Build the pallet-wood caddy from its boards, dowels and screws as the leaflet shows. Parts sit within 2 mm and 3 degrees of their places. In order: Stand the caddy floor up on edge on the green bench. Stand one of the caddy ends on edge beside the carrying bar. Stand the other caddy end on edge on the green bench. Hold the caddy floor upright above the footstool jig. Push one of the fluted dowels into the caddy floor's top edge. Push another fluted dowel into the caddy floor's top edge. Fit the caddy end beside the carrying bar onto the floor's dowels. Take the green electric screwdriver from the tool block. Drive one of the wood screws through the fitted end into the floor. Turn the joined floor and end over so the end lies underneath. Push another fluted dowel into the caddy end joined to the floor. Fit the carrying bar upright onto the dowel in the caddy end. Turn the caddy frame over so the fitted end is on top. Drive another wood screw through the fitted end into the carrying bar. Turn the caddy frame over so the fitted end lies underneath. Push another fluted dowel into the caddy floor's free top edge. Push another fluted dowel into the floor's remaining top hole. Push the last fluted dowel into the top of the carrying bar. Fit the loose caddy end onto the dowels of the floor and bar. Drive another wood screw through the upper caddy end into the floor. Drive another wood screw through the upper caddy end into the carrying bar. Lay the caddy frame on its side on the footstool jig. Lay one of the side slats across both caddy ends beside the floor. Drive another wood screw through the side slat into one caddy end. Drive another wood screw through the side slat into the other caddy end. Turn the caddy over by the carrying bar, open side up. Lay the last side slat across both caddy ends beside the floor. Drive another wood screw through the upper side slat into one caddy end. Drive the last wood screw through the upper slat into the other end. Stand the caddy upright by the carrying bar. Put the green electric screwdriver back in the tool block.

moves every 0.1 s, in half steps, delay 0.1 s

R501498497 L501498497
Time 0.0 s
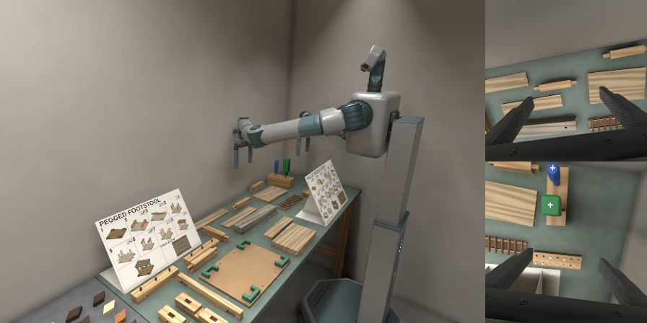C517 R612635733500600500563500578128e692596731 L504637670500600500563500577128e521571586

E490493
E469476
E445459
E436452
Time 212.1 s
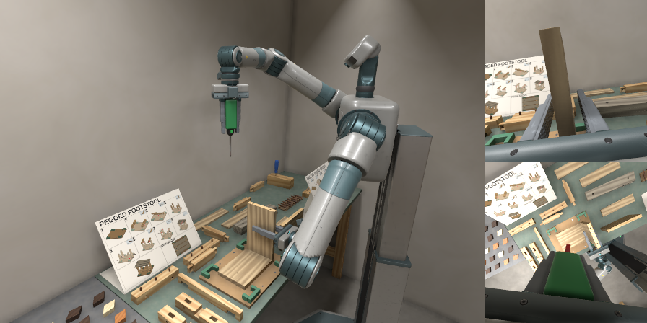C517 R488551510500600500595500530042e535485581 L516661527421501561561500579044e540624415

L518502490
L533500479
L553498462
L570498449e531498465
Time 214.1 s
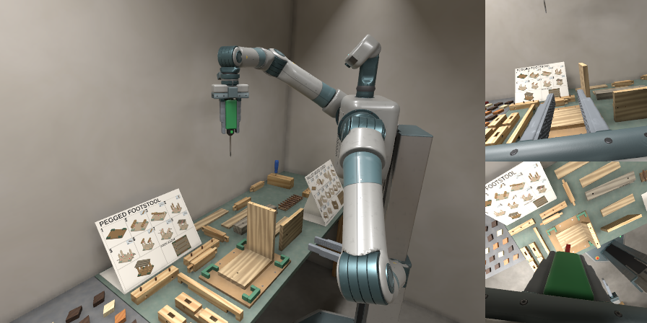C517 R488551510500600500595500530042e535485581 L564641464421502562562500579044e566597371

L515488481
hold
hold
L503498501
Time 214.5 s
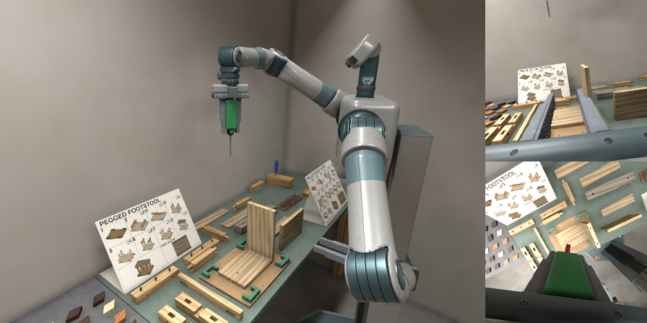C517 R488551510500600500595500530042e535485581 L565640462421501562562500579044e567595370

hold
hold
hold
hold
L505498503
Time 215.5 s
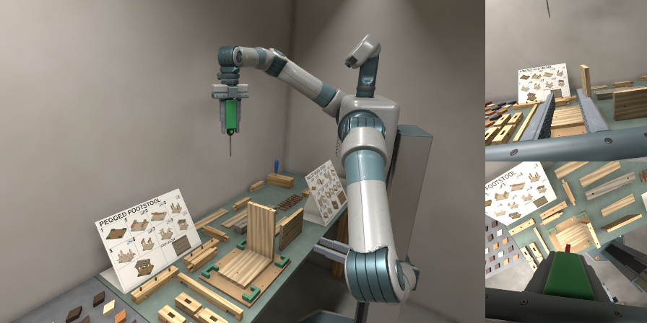C517 R488551510500600500595500530042e535485581 L566640462421501561561500579044e567596370

B502483483
R505496509500500500500 B504473473
L502496512498500501500 B505464464
B505455456
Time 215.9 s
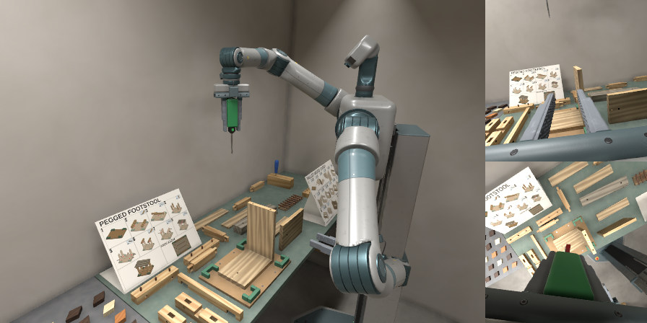C517 R490551530500600501597499523042e543485598 L564640476426501567567500574044e559596386

B505447449
B506442443
B506437437
B505434434
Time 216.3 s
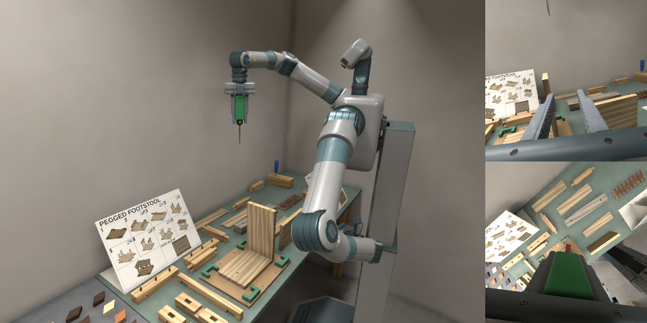C517 R500551577501600501600499506042e564485635 L564640512438501579579500562044e544596422

B505432432
B506431431
B506432432
L504498499 B506434435
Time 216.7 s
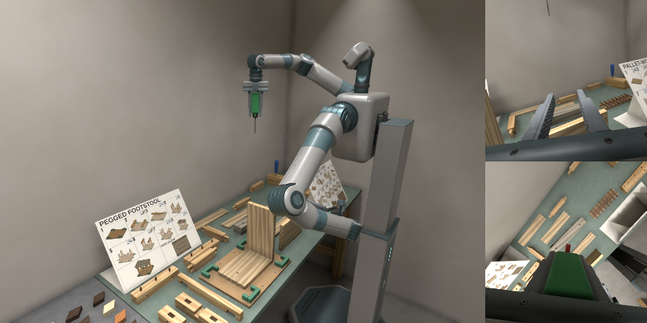C517 R524551630501600500599499486042e598485673 L573640553456501590590500544044e535595470

B506438438
B505444443
B505451450
B504458458
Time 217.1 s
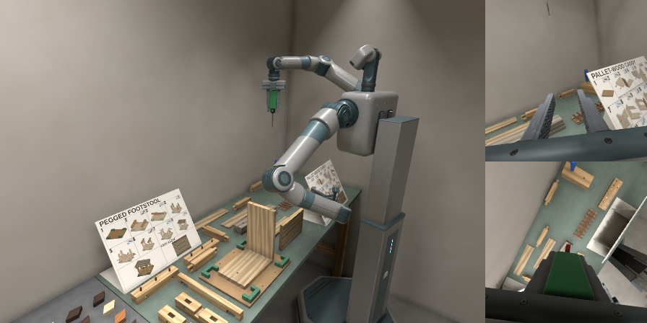C517 R552551670500600500595500469042e631485699 L587640585472501596596500528044e535595510

B504467467
B503476476
B502486486
hold
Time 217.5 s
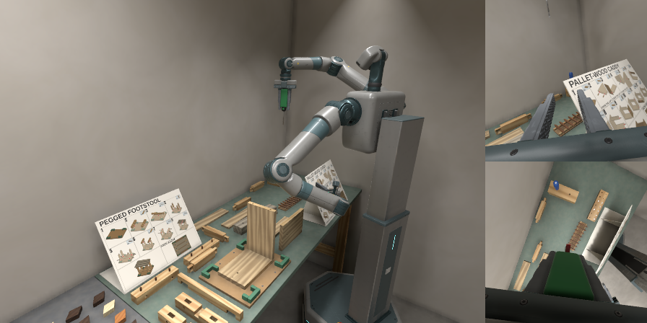C517 R567551687500600500592500462042e648485709 L595640599479502598598500521044e537595528

hold
hold
hold
hold
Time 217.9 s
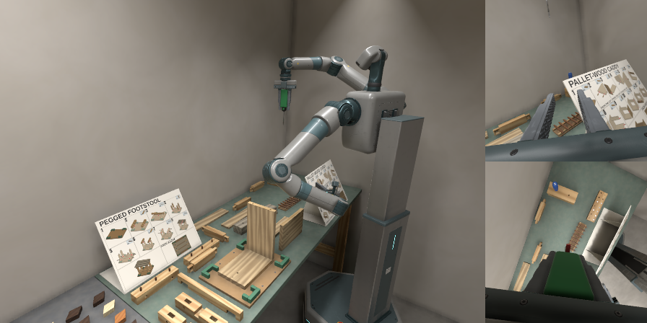C517 R565551685501600501592499462042e647485709 L594640598479501598598500521044e537595528

hold
hold
hold
hold
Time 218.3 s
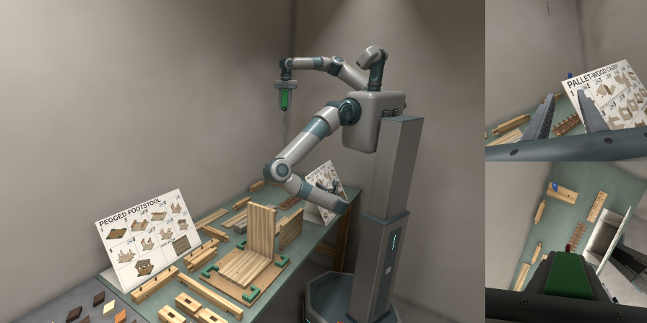C517 R567551686501600500592500462042e648485710 L595640599479501598598500521044e537595528

hold
hold
hold
L497502508497502505476
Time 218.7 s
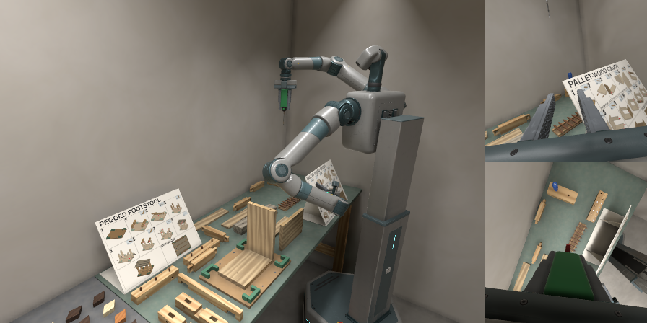C517 R566551686501600501592499462042e648485709 L595640599479501598598500521044e537595528

L489506514494504510500
L471514527488510519500
L459520535481514526500
L450526544478516531500
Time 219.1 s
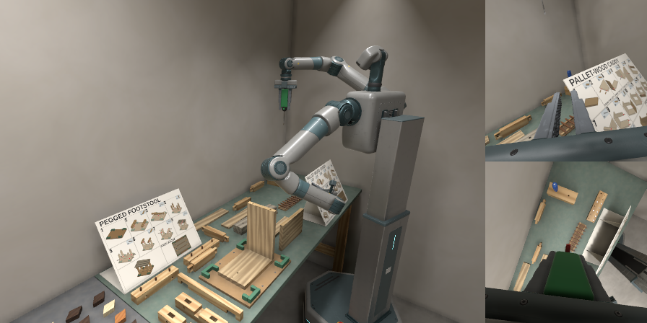C517 R566551686501600501592500462042e648485709 L590642603484506598598510516020e533590528

L445526548476516534500
L446528551476516534500
L443526552475516536500
L445526553475514536500
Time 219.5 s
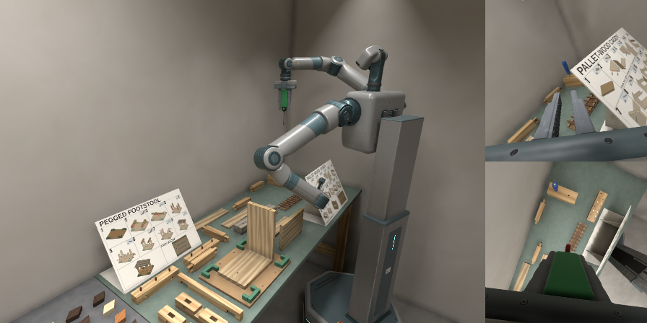C517 R566551686501600501592499462042e648485710 L580647612491517598595532503020e527579529

L443526552475514536500
R504496498 L443526556474514533500
L441526559474512533500
L440526564473510535500
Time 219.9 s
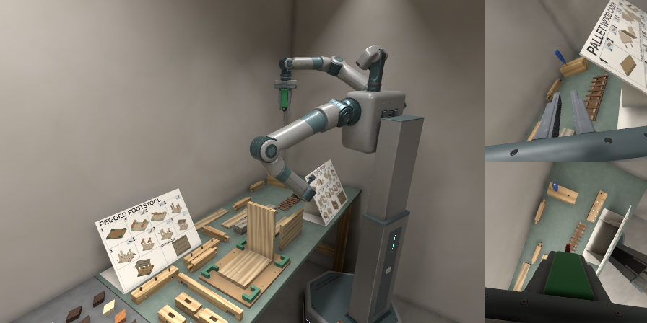C517 R566551686501600501592499462042e648485709 L570652621494531595586550489020e523570530

L443524570473510535500
L444520580473508535500e483490527
L445516590472506532500e480498539
L454508601472502525500e477510554
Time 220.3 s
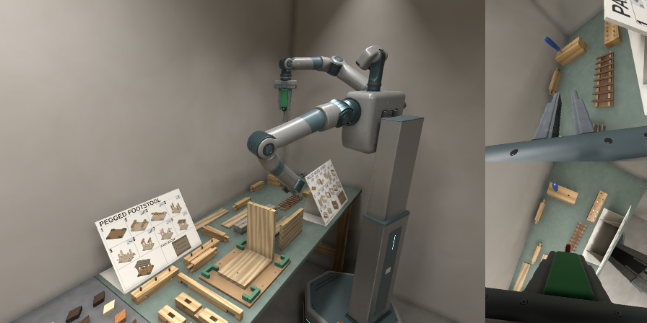C517 R566551686501600501592499462042e648485709 L560656633492542590574563477020e521568532

L471498609473498516500
L495488615477492502500
L517478615480488490500
L541472607485484476500
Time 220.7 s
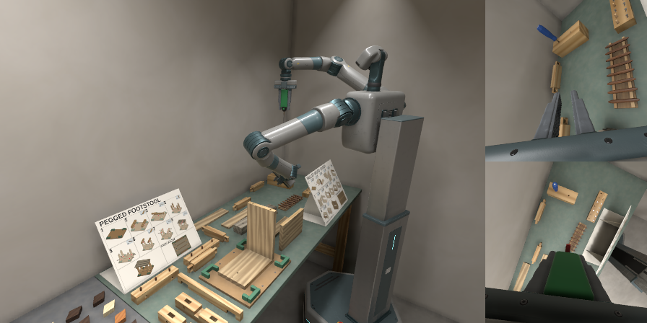C517 R566551686501600501592499462042e648485709 L555656653487554583570564469020e517571543

L558466599487482468500e482534607
L570464587491482461500e488532604
L576464577494484461500e493528600
L582466569495484459500
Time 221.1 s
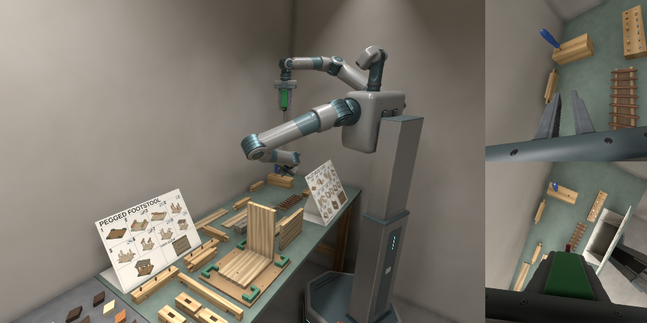C517 R566551686501600501592499462042e648485709 L564650670490562578584547473020e514578561

L584466566496486457500
L591468563495488456500
L595468563495488456500e510526592
L604472564493490455500e516528598
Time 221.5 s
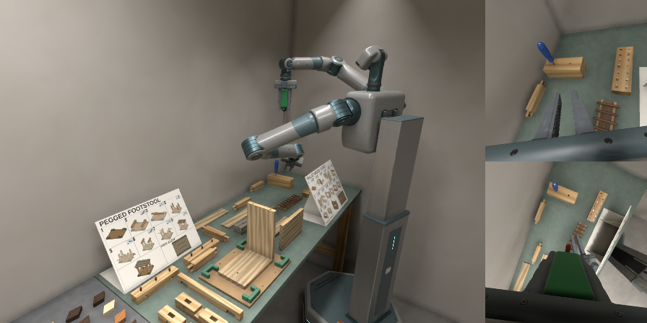C517 R566551686501600501592499462042e648485709 L581644683501566575596520481020e515585580

L610474566493490455500e521530601
L616480564490494456500
L620486565488496459500
L623496564484498466500
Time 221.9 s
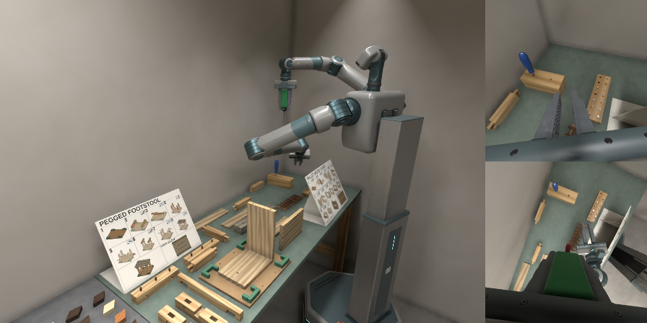C517 R566551686501600501592499462042e648485709 L600641695516568572599493485020e520591599

L621506563479502473500e550522627
L615522562474506481500e554508634
L607534559470510491500e559496638
L597548552465512499500e568488638
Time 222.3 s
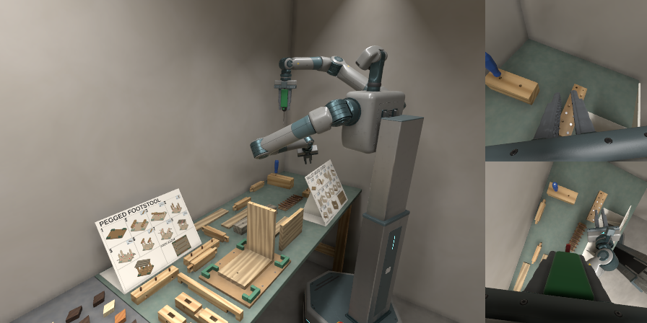C517 R566551686501600501592499462042e648485709 L617643705526573563597479486020e527594615

L585556545461514509500e574478637
L571560538461514516500e578472631
L558562532463514521500e582470621
L548562526463514524500
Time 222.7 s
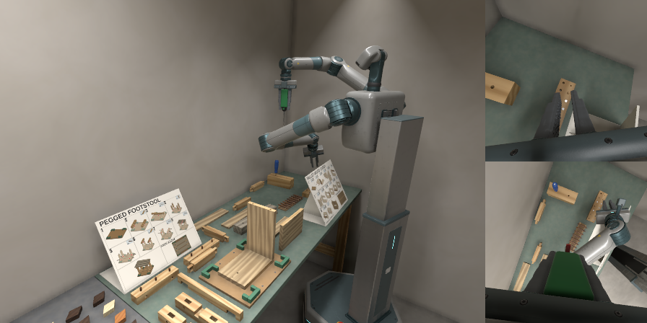C517 R566551686501600501592499462042e648485709 L632655714525588540597481482020e543590644

L538560522463514524500
L532558520464514527500
L528558520464512527500
L526558519467512526500
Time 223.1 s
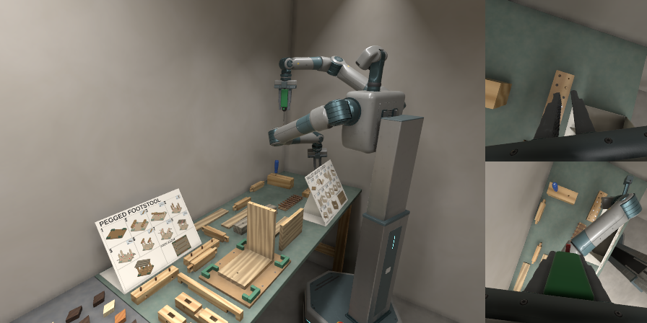C517 R566551686501600501592499462042e648485709 L638665717515597521597490478020e554587657

L524560515469510526500
L518562509475508520500
L513564506484506514500
L505556503
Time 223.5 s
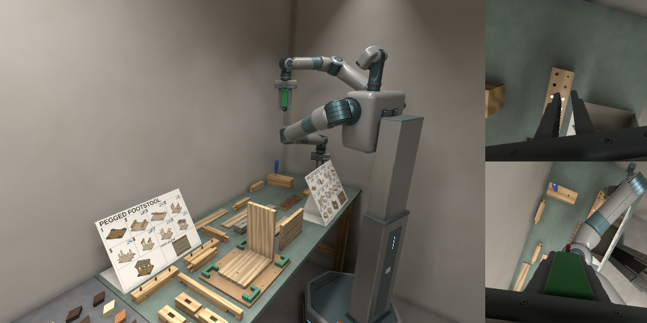C517 R567551686501600501592499462042e648485709 L641676720502600502596498473020e573587668

L501542498498502503500
L499524497
hold
hold
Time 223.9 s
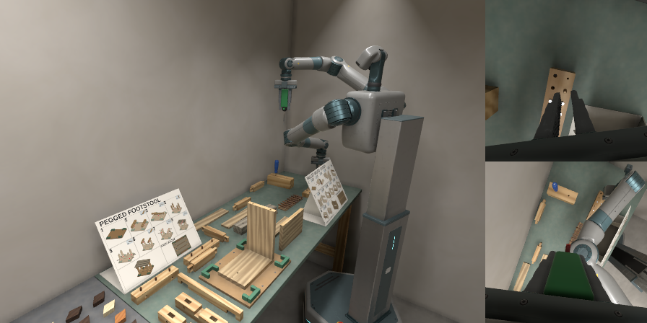C517 R566551686501600501592500462042e648485709 L641683720500600500596500472020e579591669

hold
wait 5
L499504497
L498514496
L496528495e505510496
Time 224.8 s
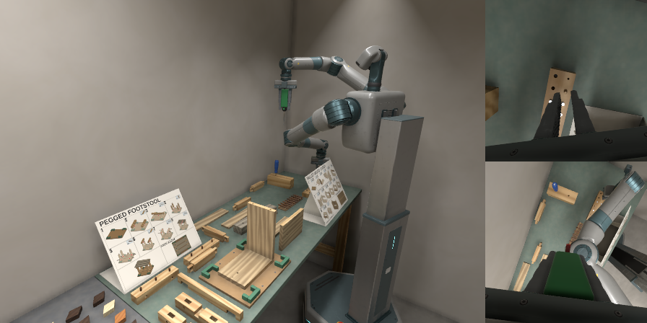C517 R566551686501600501592500462042e648485709 L641683721500600500596500472020e579592668

L498538496502498501500e509514496
L499540497
L499536497
L501526498
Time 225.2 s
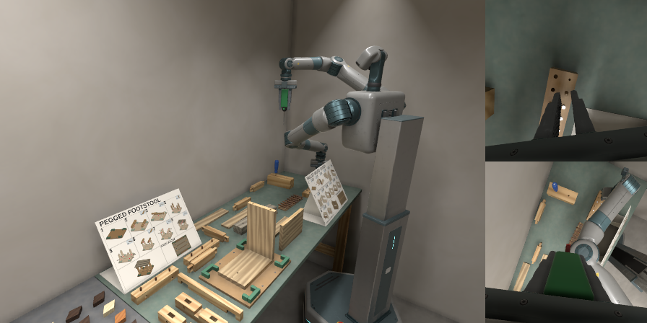C517 R566551686501600501592500462042e648485709 L641690720500600500596500473020e580594668

L502518497
hold
hold
L501500498
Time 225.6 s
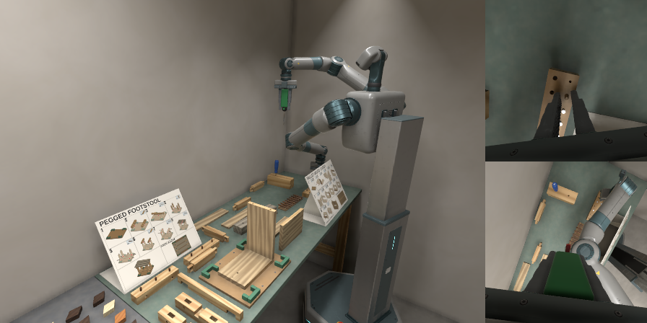C517 R566551686501600501592500462042e648485709 L641693720500600500596500473020e581596667

L501498498500500500480
hold
hold
hold
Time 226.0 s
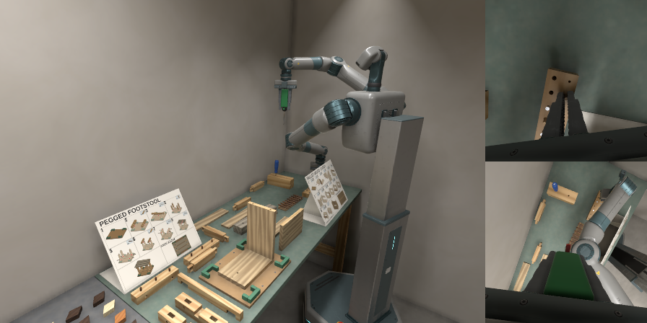C517 R566551686501600501592500462042e648485709 L641693720500600500596500473006e581596667

hold
hold
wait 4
L501494498
L501486498
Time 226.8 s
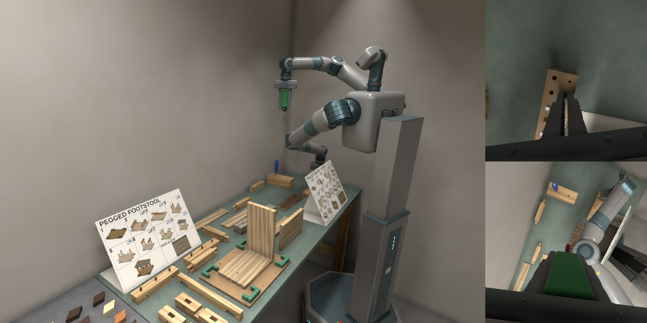C517 R566551686501600501592500462042e648485709 L641693720500600500596500473006e581596667

L501474498
L502460497498500499500
L496446495
L488436490
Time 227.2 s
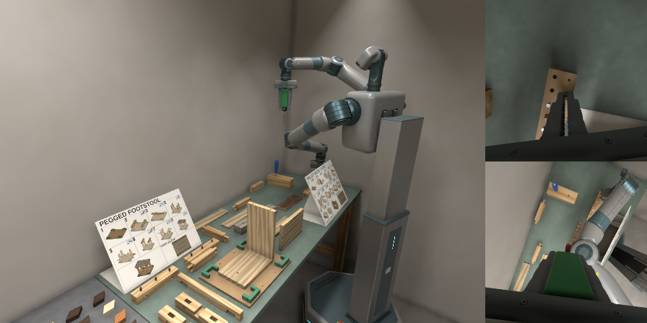C517 R566551686501600501592500462042e648485709 L641687720500600500596500473006e579593668

L467438474
L443446456498500499500e422468481
L417456440496500500500e401470465
L402464430e394472454
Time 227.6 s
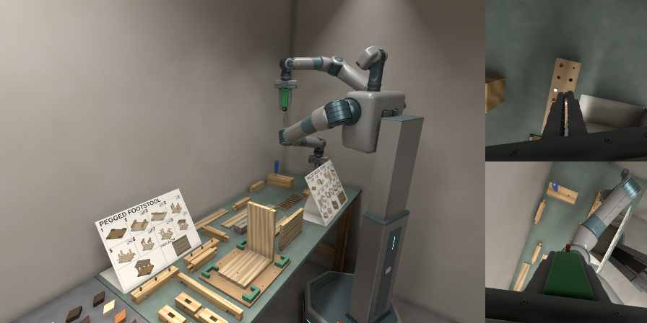C517 R567551686501600500592500462042e648485709 L632678714501600500596499473006e566588665

L398470425494500498500e393476444
L399470424e397474439
L404468424496500500500
L407466422496500500500
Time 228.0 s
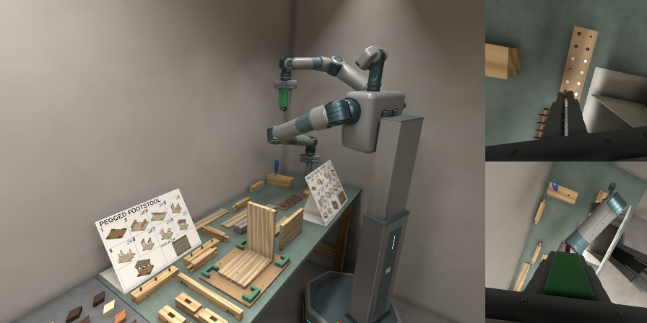C517 R566551686501600501592500462042e648485709 L614673701501600498596498473006e548583654

L410464421496498500500
L413462421496498500500
L416458416496498500500
L423454413496500500500e425456421
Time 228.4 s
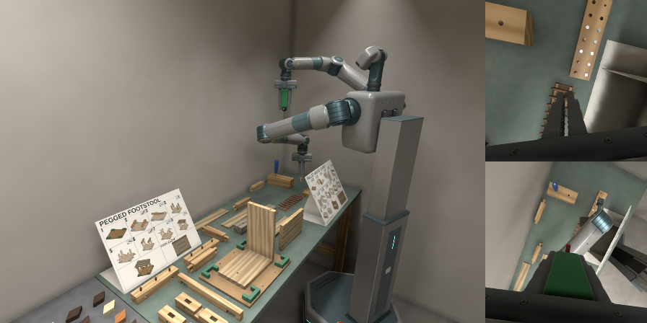C517 R566551686501600501592500462042e648485709 L600667689502600496596497474006e536580644

L427450410496500500500
L434444410496500500500
L439440409
L444436410
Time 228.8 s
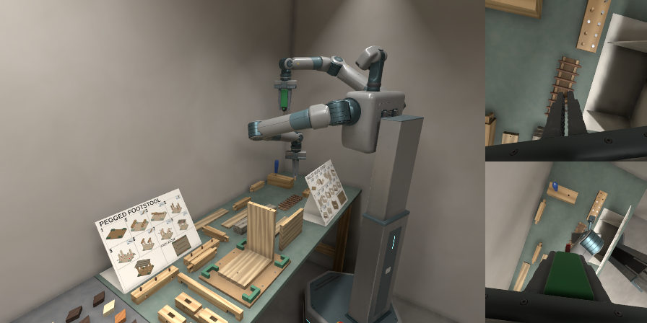C517 R566551686501600501592499462042e648485709 L586657672503600494596496474006e520570624

L447432412
L448430414
L446430421500500500500
L442432427
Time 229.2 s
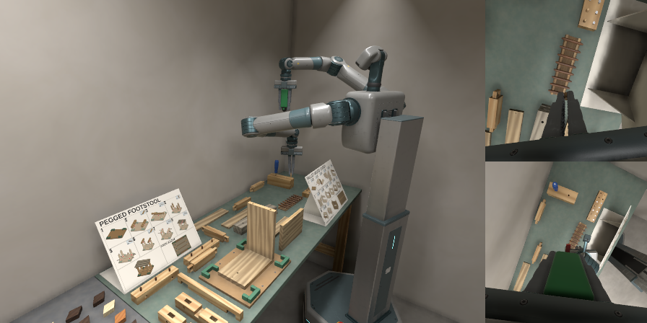C517 R566551686501600501592499462042e648485709 L577647659503600494596496474006e513564611

R505490503 L432436435502502501500e468442387
R506480506 L421438442503502502500e476440382
R506466516 L409442449503502502500
R508454521 L400446455505500503500
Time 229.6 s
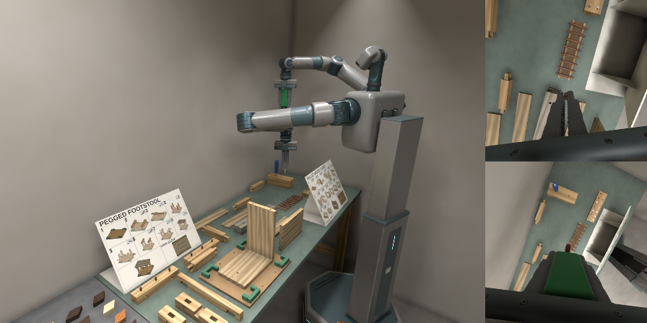C517 R566549687501600500592500462042e648484709 L562635646502600497596497473006e507552586

R507444526 L396452462505500503500
R507444526 L397456468
R508454521 L416466475502500504500
R506466516 L440476483502500504500
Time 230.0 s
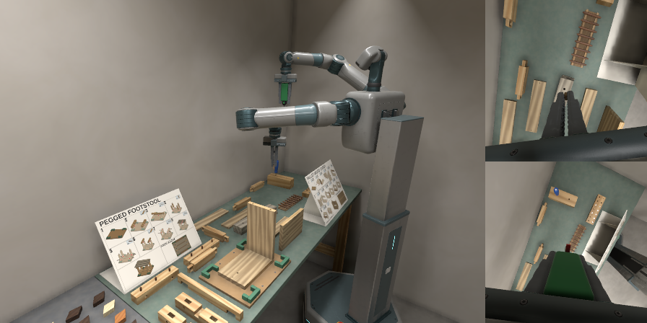C517 R567540691501600500592500462042e650482708 L544627640502600499596498473006e507546566

L469486492
L488494497
hold
L503498499
